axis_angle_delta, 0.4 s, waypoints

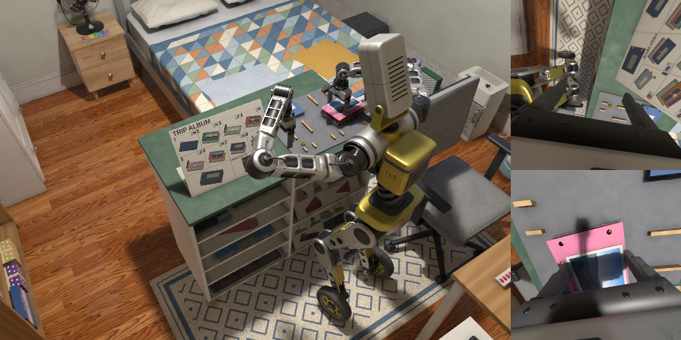R 456 -270 892, 0 1 -100, 100 -8 0, 97. L 340 229 1102, 0 0 -100, 98 -19 0, 102. Base. Camera -494 1079 2245, 51 -43 -75, -67 -74 -3

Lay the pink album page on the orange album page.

right position: 0.0 0.0 -1.7; rotation: -0.57 -0.82 0.09 0.1; gripper: 8.8
left position: 0.0 0.0 0.0
base: 0.0 0.0 0.0
